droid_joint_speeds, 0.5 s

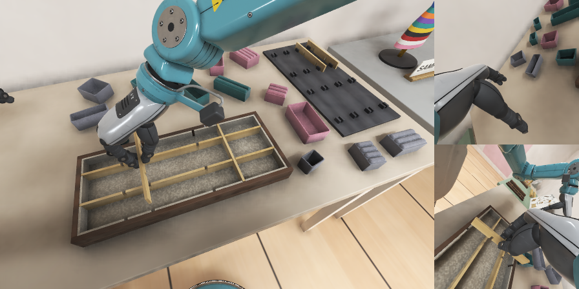R joints 138 -2 -121 95 -11 31 115, 391 139 91, -3 8 -100, -35 93 8, 0, tips 15 38 124, 21 52 126, 4 53 125. L joints 16 71 29 125 72 -92 24, 456 427 126, 0 0 -100, -100 0 0, 96, tips 15 12 123, 21 -106 124, 4 -106 125. Torso joints 172. Base. Head 0 54. Camera 202 0 394, 59 0 -81, 0 -100 0

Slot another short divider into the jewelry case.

[-0.06, -0.01, -0.01, -0.04, 0.02, 0.03, 0.00, 1.00, 0.000, 0.000, 0.000, 0.000, 0.000, 0.000, 0.000, 0.000, 0.000, 0.00, 0.00, 0.00, 0.00, 0.00, 0.00, 0.00, 0.00, 0.000, 0.000, 0.000, 0.000, 0.000, 0.000, 0.000, 0.000, 0.000, 0.000, 0.000, 0.000, 0.000, 0.00, 0.00]
